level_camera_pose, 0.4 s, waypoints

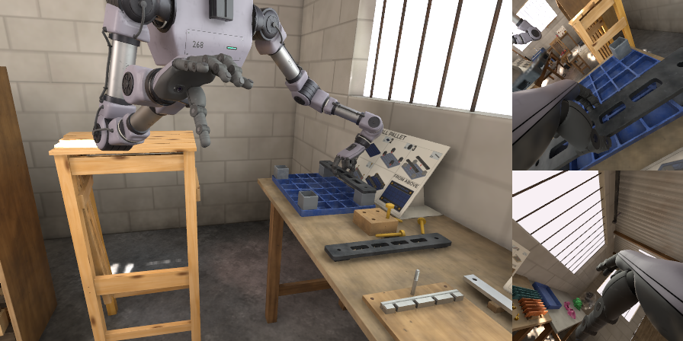R -51 57 459, 53 56 -64, 50 -81 -29, 96, tips 15 -12 123, 26 105 124, 5 106 125, -16 106 122, -40 102 103. L 391 396 1217, 1 100 -1, 97 -1 23, 52, tips 14 -14 124, 24 -81 125, 5 -81 126, -12 -43 56, -28 -40 50. Base. Camera 482, 1 31 95, 100 -3 0
R487514365553556436550419471096t500500500i500500500m500500500r500500500l500500500 L598599554501600499597499523052t500500500i500500500m500500500r500500500l500500500 B500500500

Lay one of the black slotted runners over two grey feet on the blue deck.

L598599554502600499597499523051t500501500i500499500m500499500l500501500
